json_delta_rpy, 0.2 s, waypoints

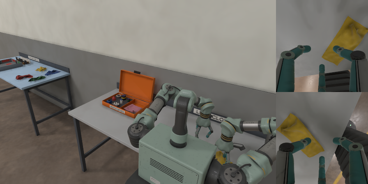R 402 -127 139, 0 1 -100, -96 28 0, 69, tips 0 -42 147, 37 21 147, -37 21 147. L 550 47 140, 0 0 -100, 31 -95 0, 69, tips 0 42 146, 37 -21 146, -37 -22 147. Base. Camera -548 -226 966, 72 54 -43, 60 -80 1

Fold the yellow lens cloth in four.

{"right": {"position": {"x": 22.5, "y": -1.4, "z": -10.2}, "rotation": {"roll": 0.0, "pitch": 0.1, "yaw": -2.5}, "grip": 0.33, "thumb": {"thumb_x": 0.0, "thumb_y": 11.4, "thumb_z": 0.0}, "index": {"index_x": -9.6, "index_y": -5.8, "index_z": 0.0}, "middle": {"middle_x": 9.6, "middle_y": -5.8, "middle_z": 0.0}}, "left": {"position": {"x": 0.2, "y": 0.3, "z": -0.1}, "rotation": {"roll": 0.1, "pitch": -0.1, "yaw": 0.0}, "thumb": {"thumb_x": 0.0, "thumb_y": 0.2, "thumb_z": 0.0}, "index": {"index_x": 0.2, "index_y": -0.2, "index_z": 0.0}, "middle": {"middle_x": -0.4, "middle_y": -0.4, "middle_z": 0.0}}, "base": {"forward": 0.0, "left": -0.1, "turn_left": 0.0}}
